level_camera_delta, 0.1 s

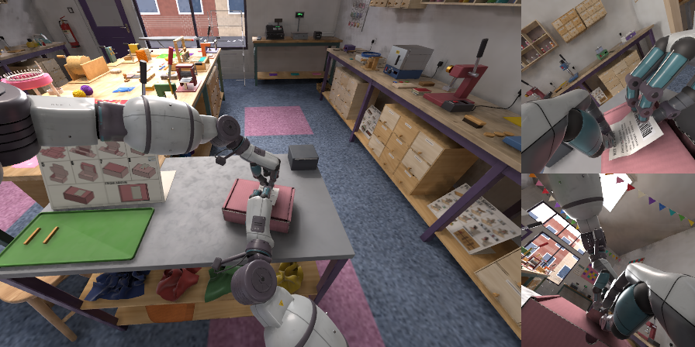R 3 488 407, 13 53 83, 9 -84 53, 13, tips 21 39 153, 30 72 154, 6 73 155. L 29 509 504, 14 99 -1, -99 14 5, 0, tips 20 -52 152, 25 -64 155, 9 -56 78. Base. Head 0 42. Camera 603, 0 67 74, 100 0 0

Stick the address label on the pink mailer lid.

R499496483500499500496t500504499i500500500m500500500 L500509500500500500500t506470486i507533484m500500500 B500500500
